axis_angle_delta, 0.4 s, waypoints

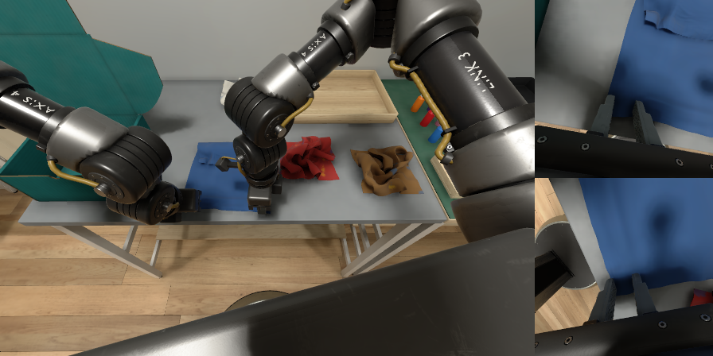R 384 -70 13, 0 0 -100, 95 -30 0, 25. L 431 113 17, 43 -10 -90, -23 -97 0, 28. Base. Head -14 55. Camera 119 -17 514, 56 -14 -82, -24 -97 0

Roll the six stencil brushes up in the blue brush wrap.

right position: 0.1 0.0 -0.2; rotation: 0.43 0.89 0.11 0.1; gripper: 2.2
left position: 0.0 -0.1 -0.1; rotation: 0.29 0.96 0.01 0.5; gripper: 2.5
